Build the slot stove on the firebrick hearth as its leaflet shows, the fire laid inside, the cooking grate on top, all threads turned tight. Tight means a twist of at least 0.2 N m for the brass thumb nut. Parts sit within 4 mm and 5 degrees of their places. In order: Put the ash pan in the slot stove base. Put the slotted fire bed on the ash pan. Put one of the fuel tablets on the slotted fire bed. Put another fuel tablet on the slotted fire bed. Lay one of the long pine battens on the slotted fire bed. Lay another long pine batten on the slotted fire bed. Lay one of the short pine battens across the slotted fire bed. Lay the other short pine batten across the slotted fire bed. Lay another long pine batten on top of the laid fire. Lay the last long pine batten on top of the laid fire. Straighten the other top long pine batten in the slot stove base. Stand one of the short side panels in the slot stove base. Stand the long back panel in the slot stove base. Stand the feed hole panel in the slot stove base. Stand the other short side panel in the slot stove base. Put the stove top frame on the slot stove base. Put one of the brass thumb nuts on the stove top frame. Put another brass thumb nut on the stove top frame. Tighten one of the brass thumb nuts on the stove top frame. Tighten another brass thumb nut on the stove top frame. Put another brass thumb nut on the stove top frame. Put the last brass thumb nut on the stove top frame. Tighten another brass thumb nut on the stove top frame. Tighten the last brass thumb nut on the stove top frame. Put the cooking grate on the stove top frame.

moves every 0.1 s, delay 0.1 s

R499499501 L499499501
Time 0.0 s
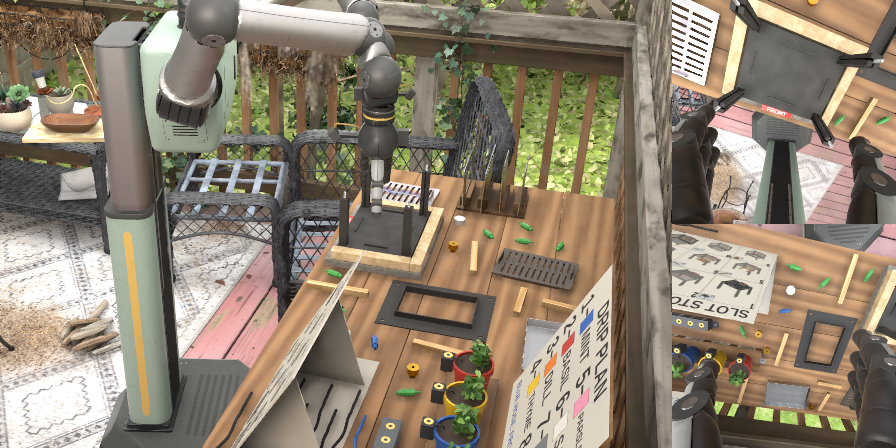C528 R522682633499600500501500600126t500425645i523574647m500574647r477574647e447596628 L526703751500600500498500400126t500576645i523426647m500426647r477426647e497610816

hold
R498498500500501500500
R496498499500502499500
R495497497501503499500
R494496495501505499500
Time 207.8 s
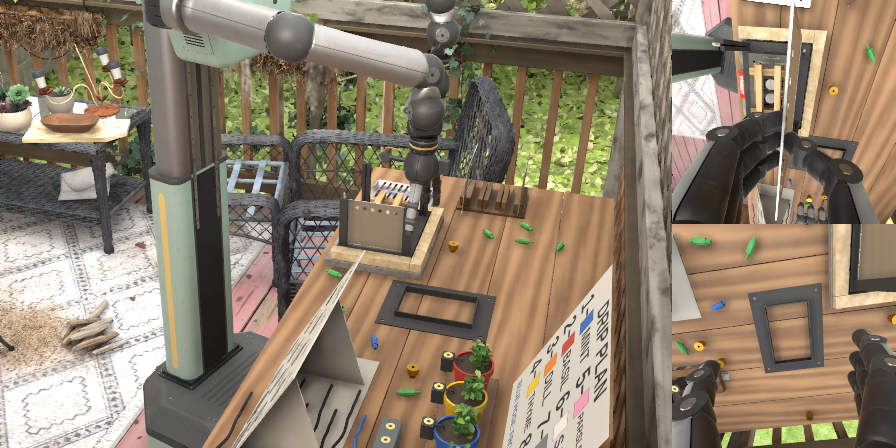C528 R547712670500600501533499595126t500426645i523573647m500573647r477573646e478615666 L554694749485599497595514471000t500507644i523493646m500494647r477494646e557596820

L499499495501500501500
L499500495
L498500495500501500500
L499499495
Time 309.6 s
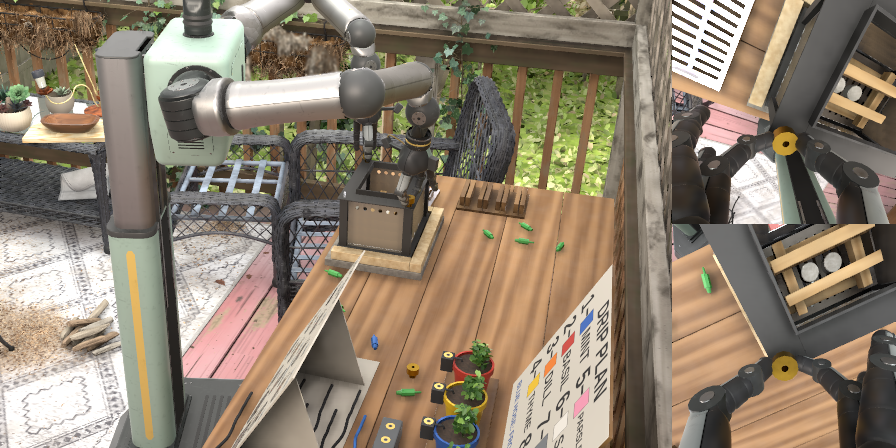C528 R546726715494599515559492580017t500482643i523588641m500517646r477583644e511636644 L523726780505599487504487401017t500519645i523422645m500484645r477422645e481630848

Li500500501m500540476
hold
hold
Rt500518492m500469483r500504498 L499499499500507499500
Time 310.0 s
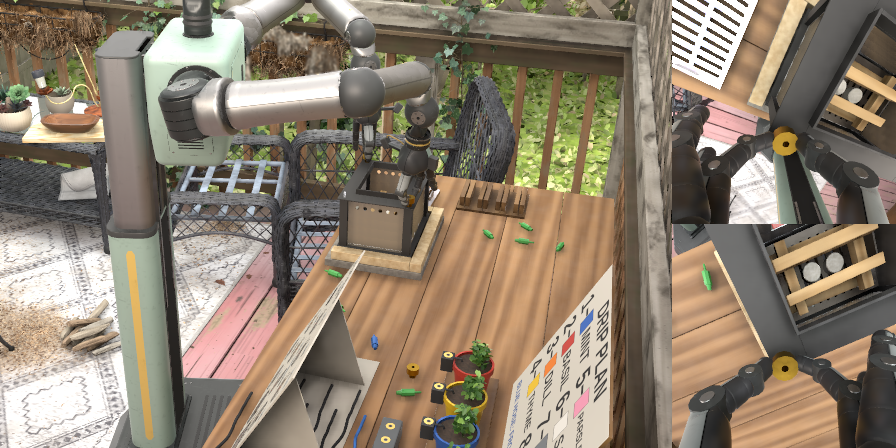C528 R546726715494599514556491582017t500482643i523588641m500517646r477583644e511635644 L523726780505599487509487401017t500519645i523422645m500484645r477422645e481630847

Rt500504498m500492497r500501499 L499499499500515498500
Rt500499500m500500501r500499500 L499499499500518498500
Rm500501500r500499501 L499499499500517498500
Rt500499500r500497502 L499499499500513498500
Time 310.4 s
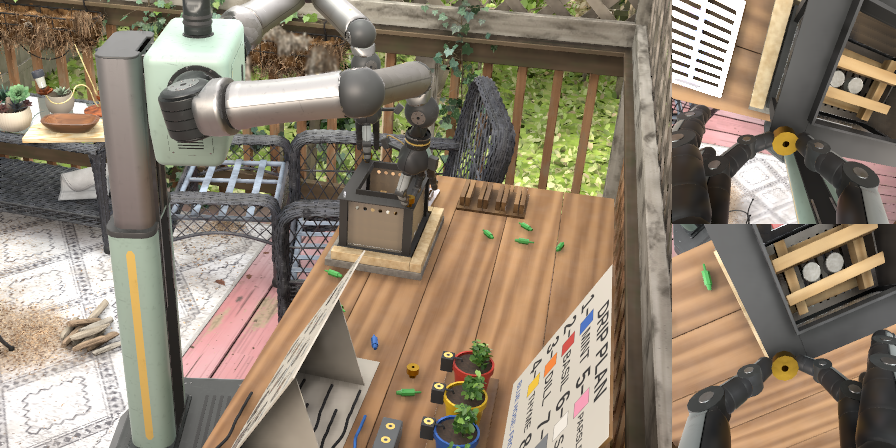C528 R546726715494599514556491582021t500481644i523588641m500519647r477583644e511635644 L523726780505599487488488401017t500519645i523422645m500485645r477422645e481630847

R498500499500500500500m500500499 L499499499500509498500
R499499499t500496500i500503498m500504499r500504497 L499499499500500500500
Rt500493501i500506495m500506500r500509494
R499499499t500492501m500506500r500515490
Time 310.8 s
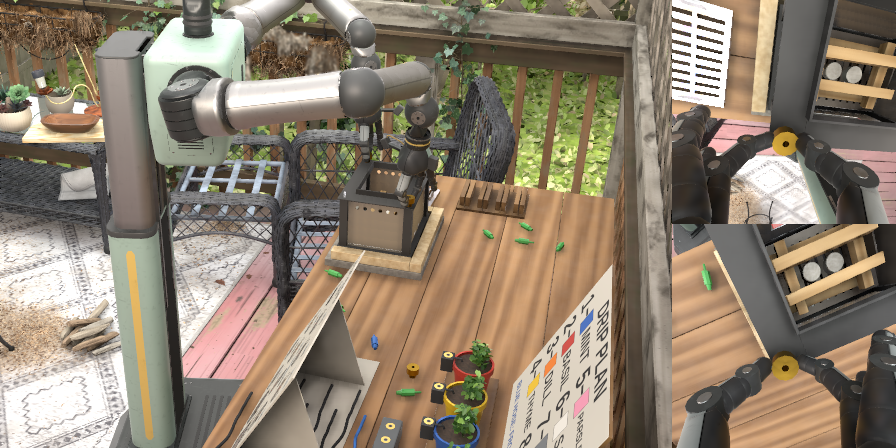C528 R546726715494599514556491582024t500479644i523589640m500520647r477582645e511635644 L523726780505599487481489402017t500519645i523422645m500485645r477422645e481630847

Rt500495501i500510492m500503500
Rt500498501i500511491r500510492
Ri500509493r500506495 Lt500471485m500537479
Ri500505496 Lt500486495m500518493
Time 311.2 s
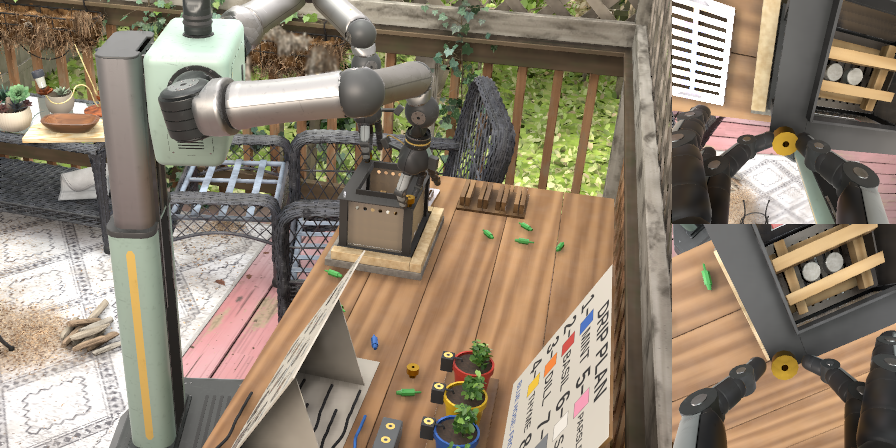C528 R546726715494599514556491582035t500473645i523596635m500525647r477596635e511635644 L523726780505599488482489402017t500519645i523422645m500485645r477422645e482630847

Ri500504497 L499500499t500501500m500501500
R499489497i500504497r500504497 Lm500500501
R500476493500498499500i500504496r500504496e494478497 Lt500501500m500500499
R504480478500494499500i500503497e492477491 Lm500500499
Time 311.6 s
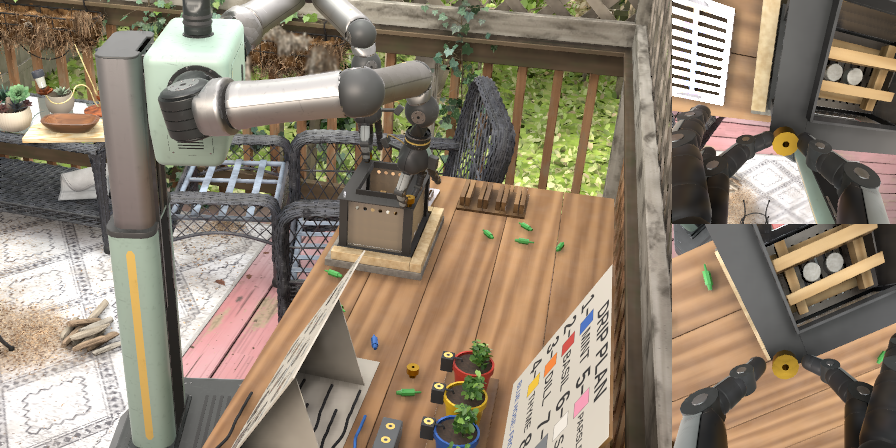C528 R546723714494599514556491583035t500473645i523600632m500525646r477599633e510631643 L523726780505599487482488402022t500522645i523422645m500482646r477422645e481630847

R508496460500489499500i500504497m500501500r500503497e492490480 Lt500501499m500499499
R511509449500486498500t500498500i500503498m500502500e492500473 Lt500505499i500495498m500495500r500495498
R512513447500486498500i500504497e492502474 Lt500506500i500486492m500493501r500487493
R511514449500486498500i500501499e492503477 L499489501500497500500t500505500i500483489r500486492
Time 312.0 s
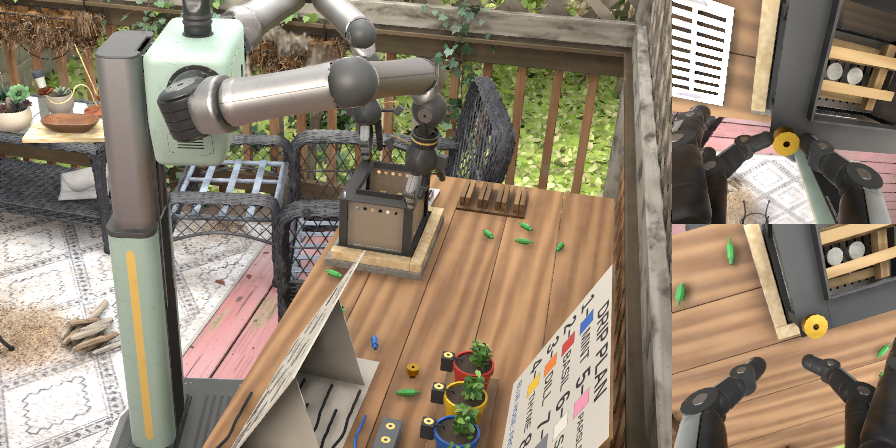C528 R550721700495599514543490590036t500473645i523601630m500526647r477602630e507628635 L523726780505599487482488402025t500523645i523421645m500481645r477422645e482631847

R510514448500485498500e492503478 L499475504500493501500t500502500i500484489r500486492
R507513449500485498500 L499475510500485502500i500487491r500488491
R505513449499486498500 L499487517500474503500t500501500m500498500r500490492
R503515447499486498500 L500497522500468504500i500495496r500493494
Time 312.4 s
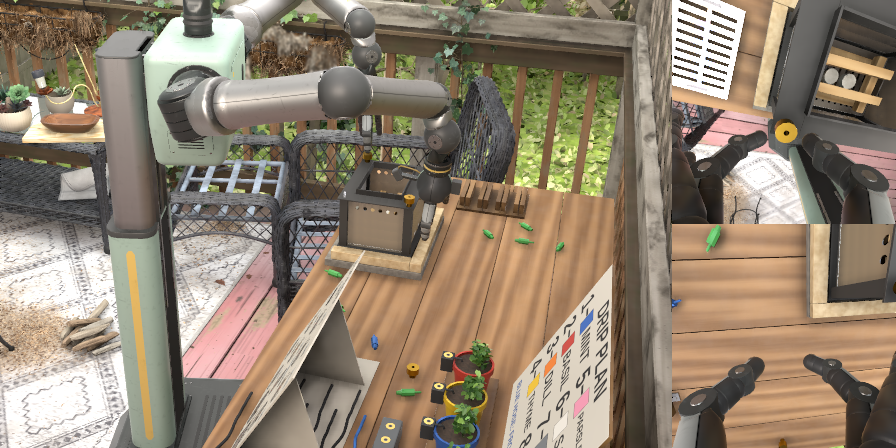C528 R555728675494599513519489597038t500471645i523602629m500527647r477602629e502630622 L523718783505599488499488401034t500527645i523401632m500475646r477404634e477629850

R501514449500485498500 L501501522500467504500m500498500r500495496
R498515447500485498500e488511476 L502502522500466504500
R494515447499485498500e487516475 L501502522500466504500i500499499
R490514447499485498500e485516475 L500502522500466504500e492504505
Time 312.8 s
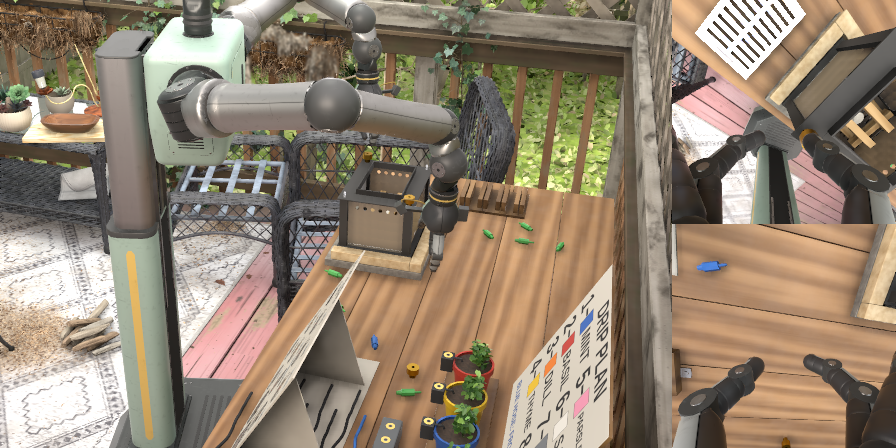C528 R555735652495599511497488599038t500471645i523602629m500527647r477602629e496634611 L524719793504599490548489413037t500528645i523398630m500473646r477397629e472632854

R488513449500485498500e484512476 L501501521500467504500e493503505
R486514449500485498500e483513477 L501502522500467503500e493505505
R485514451499486498500e483512479 L501503522500467503500e494506504
R483514451499486499500e482514480 L500503522500467503500e493504504
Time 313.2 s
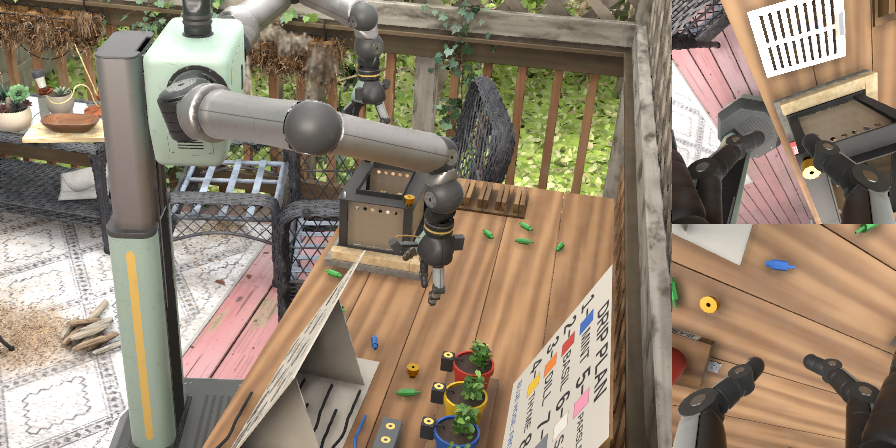C528 R551741633495599510477489597038t500471645i523602629m500527647r477602629e490638603 L525720801504600491581492442037t500528645i523397629m500473646r477397629e469634856

R483514450500486499500e482513482 L501502522500467503500e495504503
R485516457500487499500e486510487 L501502522501467503500
R488518465499489499500e491514491 L501502522501467503500
R492519477499493499500e495516494 L501502522500466503500
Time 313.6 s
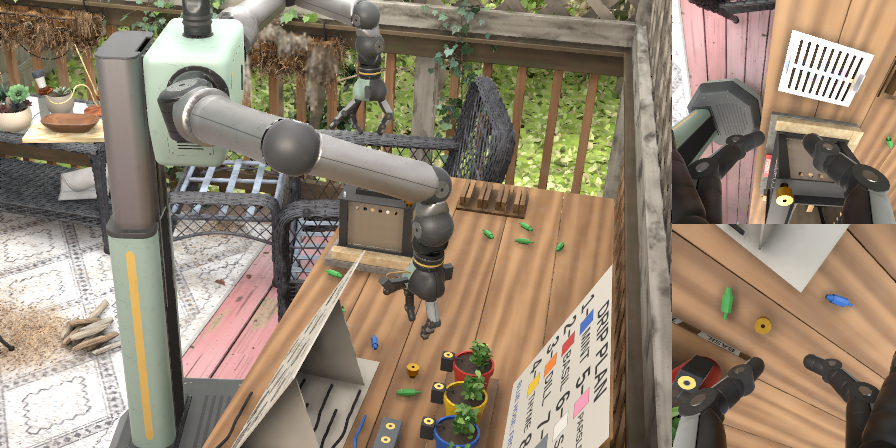C528 R543749610495599509456490589038t500471645i523602629m500527647r477602629e480645593 L526721812503600494600496495037t500528645i523397629m500473646r477397629e465637859

R496517490 L501502523500466503500
R499511498 L500503523501466502500
R500504501 L500503523501466502500
R499500501 L501502522501467502500
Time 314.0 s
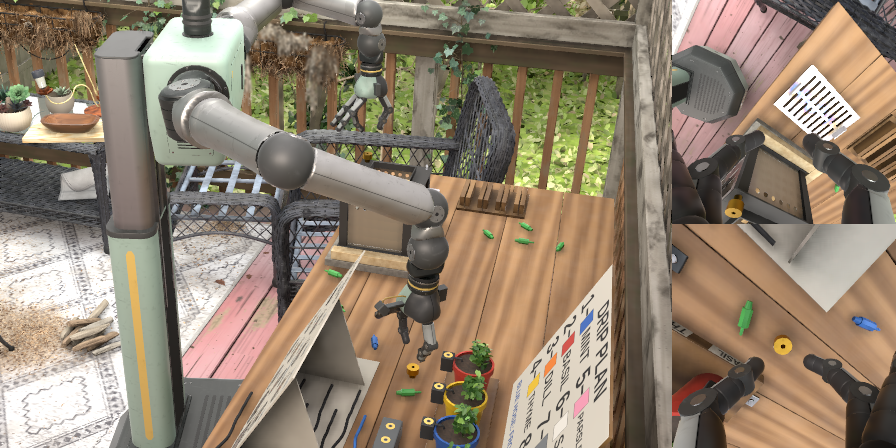C528 R542755606495600508452490587038t500471645i523602629m500527647r477602629e480648593 L526723822502600495590500545037t500528645i523397629m500473646r477397629e462639860

L501502522501467502500
L501502522500466502500
L501502522500467502500
L501502522501467501500e499499500
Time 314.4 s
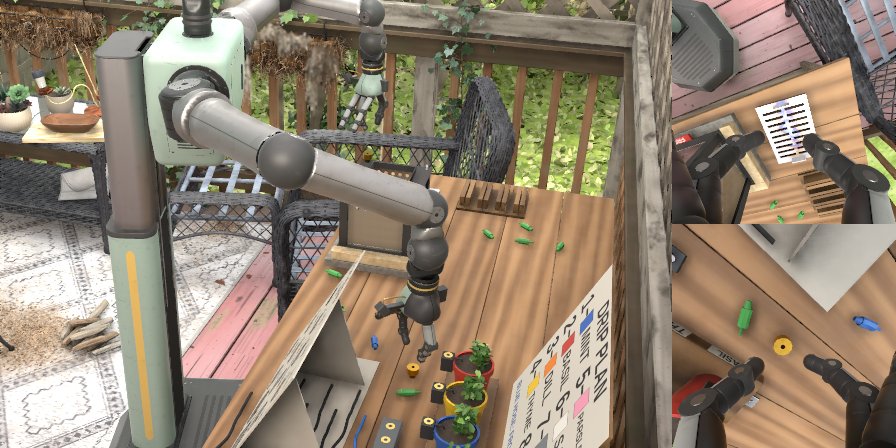C528 R542755606495600508452491587038t500471645i523602629m500527647r477602629e480648593 L527724830501600497562502579037t500528645i523397629m500473646r477397629e460641861

L500503522501466501500e498497500
L500502522501466501500
L501502522501467501500
L501502522501467501500
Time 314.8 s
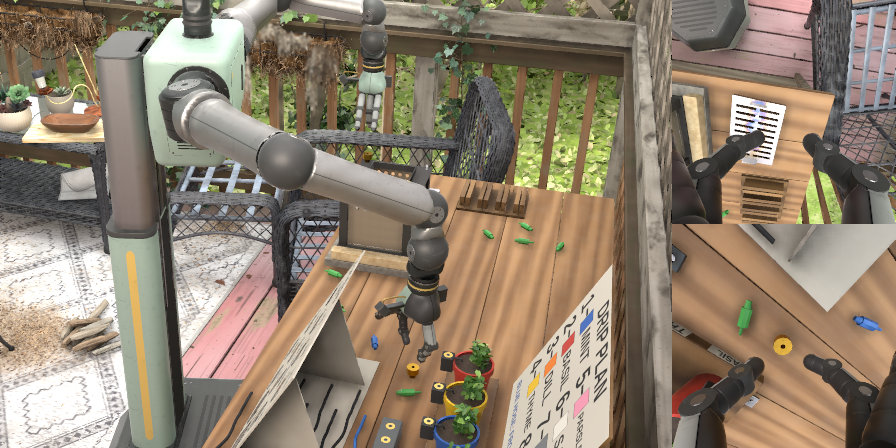C528 R542755606495600508452491587038t500471645i523602629m500527647r477602629e480649593 L528725841501600498509502600037t500528645i523397629m500473646r477397629e459642862

L501502522501466501500e502497499
L501502520501469501500e502496499
L501501518501473500500
L499501514501479501500
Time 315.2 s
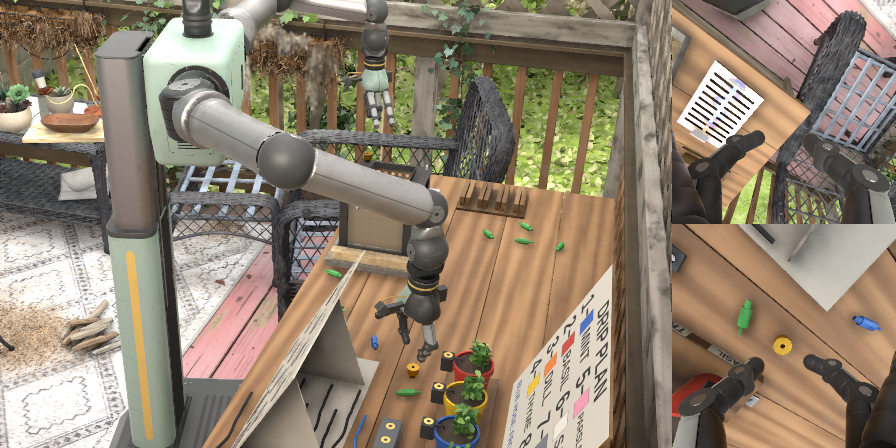C528 R542755606495600508452491587038t500471645i523602629m500527647r477602629e480648593 L529726850500600499467500594037t500528645i523397629m500473646r477397629e458641862

L499500509501486500500
L500499504501493500500
hold
hold
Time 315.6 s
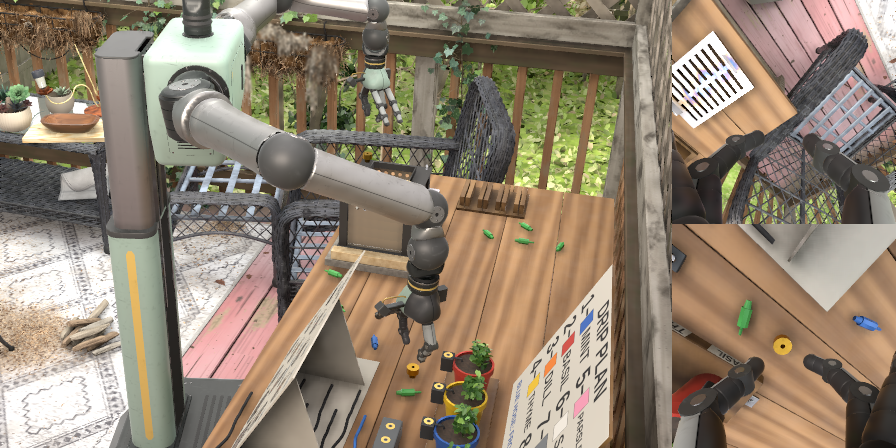C528 R542755606495600508452491587038t500471645i523602629m500527647r477602629e480648593 L529727854499600501445499584037t500528645i523397629m500473646r477397629e459642862

hold
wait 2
R499499501 L499500501
hold
L498500500
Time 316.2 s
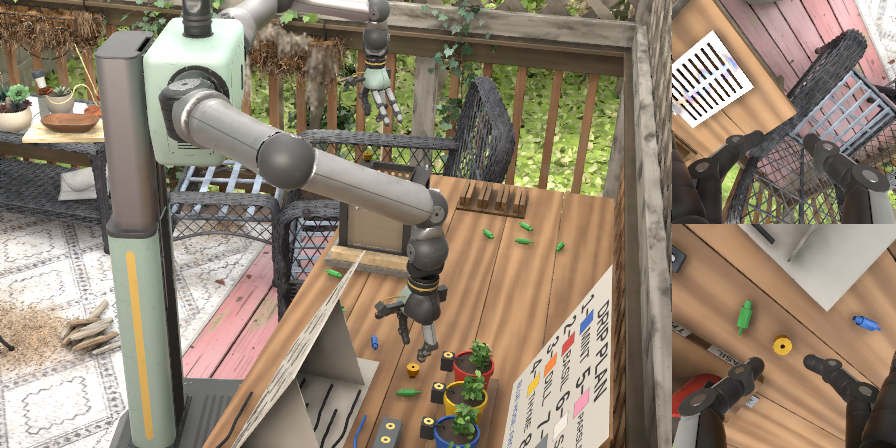C528 R542755606495600508452491587038t500471645i523602629m500527647r477602629e480648593 L529727854499600501446499584037t500528645i523397629m500473646r477397629e459642862

hold
hold
R499511501500499500500
R500523502
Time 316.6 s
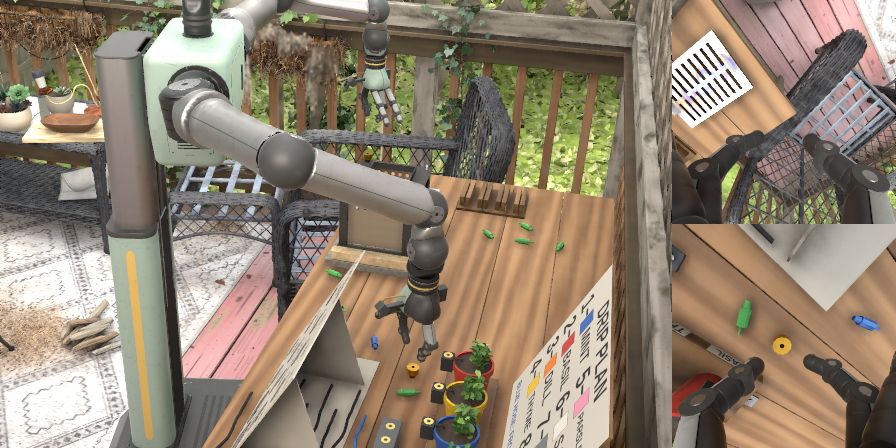C528 R542756606495600508452491587038t500471645i523602629m500527647r477602629e481649593 L529727854499600501446499584037t500528645i523397629m500473646r477397629e459642862

R500527502
R500523501t500502500m500498500
R499518500t500504499i500499500m500495499
R499512500t500502500i500500499m500499500
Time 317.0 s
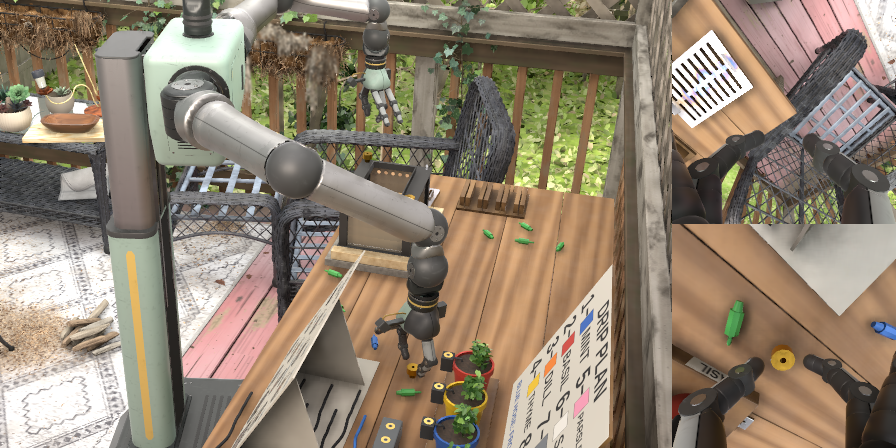C528 R543767607495600508452491587036t500472645i523602630m500526646r477602629e483655595 L529727854499600501446499584037t500528645i523397629m500473646r477397629e459642862

R499505500i500501499
hold
hold
hold
R499499499501500499500t500502500m500499500
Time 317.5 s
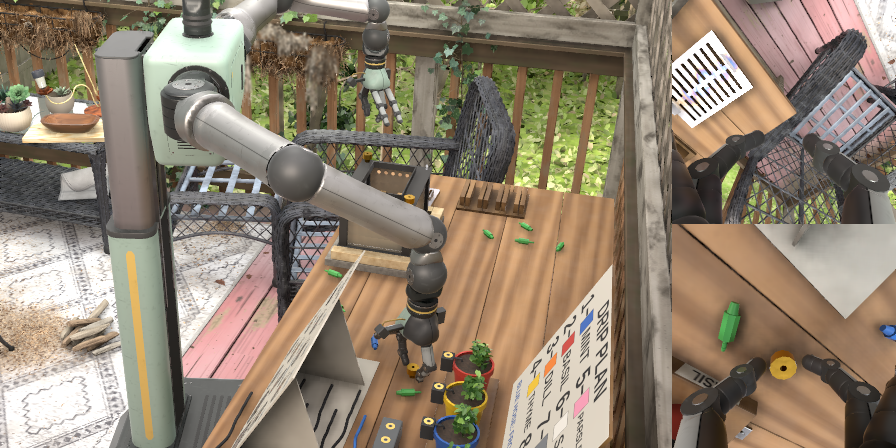C528 R543769607495600508452491587035t500473645i523603628m500525646r477602629e484656595 L529727854499600501446499584037t500528645i523397629m500473646r477397629e459642862

Rt500505500m500495500
R499499499t500505500
Rt500505500m500495500
Rt500505500m500495500
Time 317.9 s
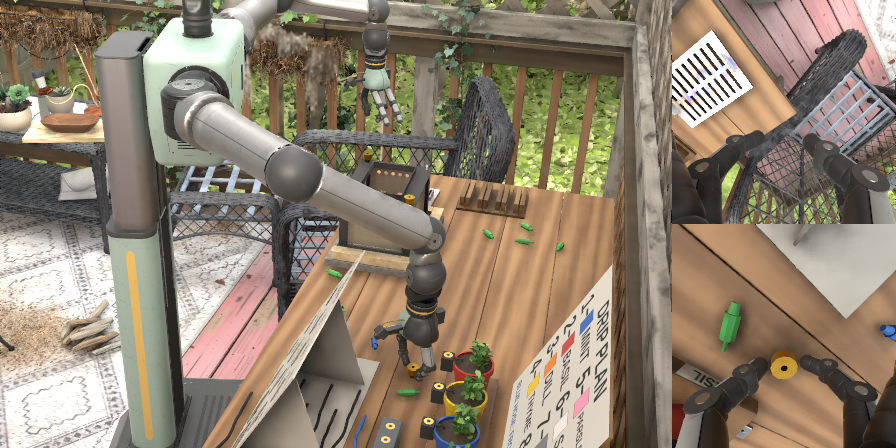C528 R543768607496600509452490587027t500477645i523603629m500522646r477602629e483656595 L529727854499600501446499584037t500528645i523397629m500473646r477397629e459642862

Rt500504499i500499501m500495499
Rt500513495i500495504m500482493r500496503
Rt500520491i500494505m500471486r500494505
Rt500520491i500494505m500471486r500494505
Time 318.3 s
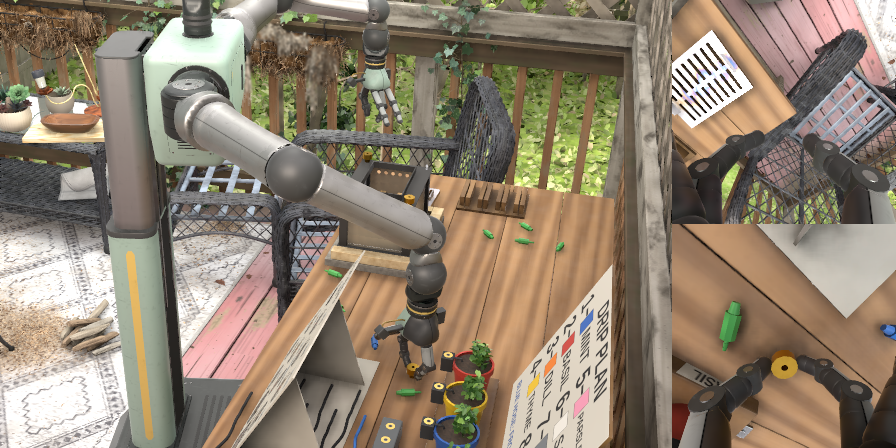C528 R543768607496600509452490587020t500481644i523601631m500518646r477600631e483656595 L529727854499600501446499584037t500528645i523397629m500473646r477397629e459642862

Rt500519492i500494505m500473487r500494505
R499497500500499500500t500517493i500494505m500475488r500494505
R499485503500496499500i500493505m500475489r500493505
R498473508500492499500i500493504m500476489r500493504
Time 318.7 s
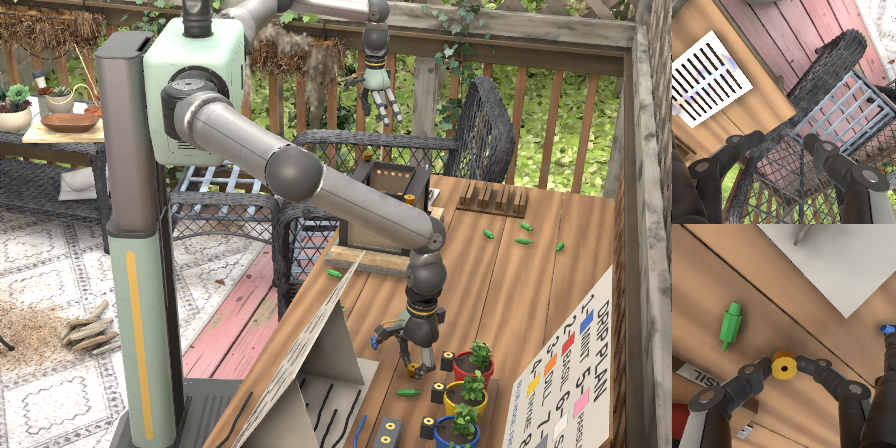C528 R543768607496600509450490586018t500481644i523594636m500517646r477593637e482654594 L529727854499600501446499584037t500528645i523397629m500473646r477397629e459642862

R497471517500482498500i500493504r500493504
R496473526500472498500t500516494i500493504r500493504
R496476530500468498500i500493504r500493504
R496477531500468497500i500493504r500493504
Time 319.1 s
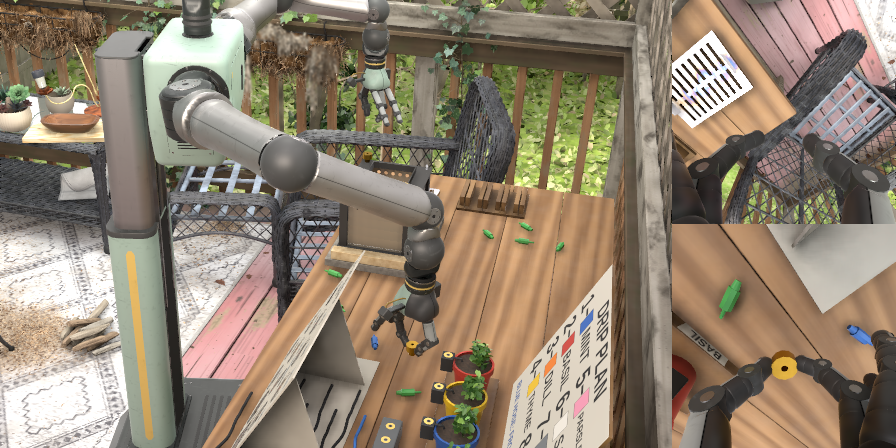C528 R542756616496600508426492566018t500481644i523585641m500517646r477585642e481647594 L529727854499600501446499584037t500528645i523397629m500473646r477397629e459642862

R495477529500468497500
R494477528500467498500i500496502m500477490r500496502
R492476528500467498500
R490477526500468498500
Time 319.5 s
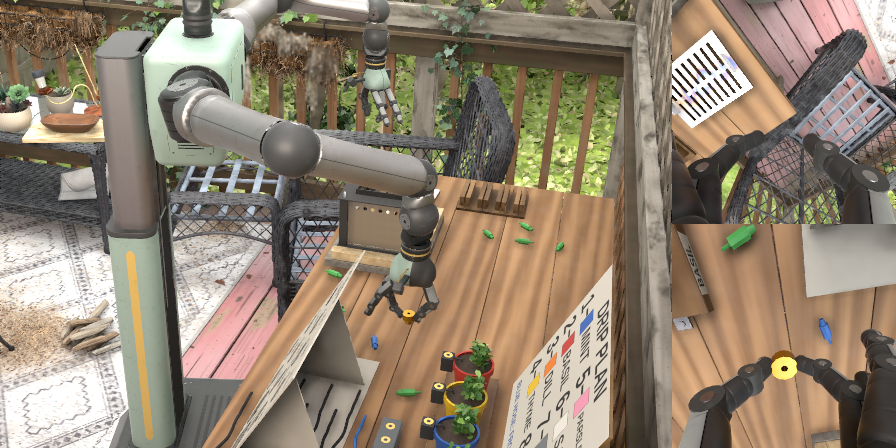C528 R540747627497600506404496529018t500481644i523580644m500517646r477579645e482643595 L529727854499600501446499584037t500528645i523397629m500473646r477397629e459642862

R487477524500468498500
R485477523500467498500
R483477522500467499500
R482477521500468499500
